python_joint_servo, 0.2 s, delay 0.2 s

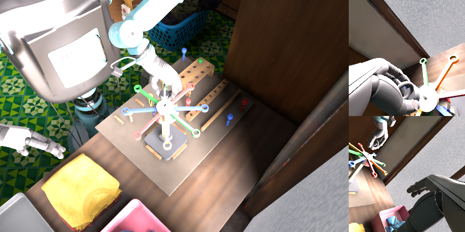R joints 58 86 -32 124 101 -50 -3, 448 -283 353, 26 22 -94, 72 61 34, 96, tips 15 -12 123, 21 106 124, 4 106 125. L joints 120 20 -99 103 77 -98 111, 504 88 320, 0 1 -100, -85 -52 0, 21, tips 15 -26 124, 21 -64 125, 3 -61 125. Torso joints 319. Base. Camera 878 -238 991, -37 37 -85, 68 73 2
right.servo_j([1.013, 1.501, -0.564, 2.165, 1.761, -0.879, -0.044])
right.gripper.move(0.096)
right.move_thumb(0.015, -0.012, 0.123)
right.move_index(0.021, 0.106, 0.124)
right.move_middle(0.004, 0.106, 0.125)
left.servo_j([2.099, 0.342, -1.734, 1.793, 1.342, -1.719, 1.932])
left.gripper.move(0.021)
left.move_thumb(0.015, -0.026, 0.124)
left.move_index(0.021, -0.064, 0.125)
left.move_middle(0.003, -0.061, 0.125)
torso.move(0.319)
base.move(0.000, 0.000, 0.000)

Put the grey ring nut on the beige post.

right.servo_j([1.011, 1.503, -0.565, 2.164, 1.764, -0.876, -0.047])
left.servo_j([2.039, 0.293, -1.766, 1.736, 1.305, -1.713, 1.993])
left.gripper.move(0.007)
left.move_thumb(0.018, -0.053, 0.115)
left.move_index(0.020, -0.047, 0.119)
left.move_middle(0.004, -0.052, 0.121)
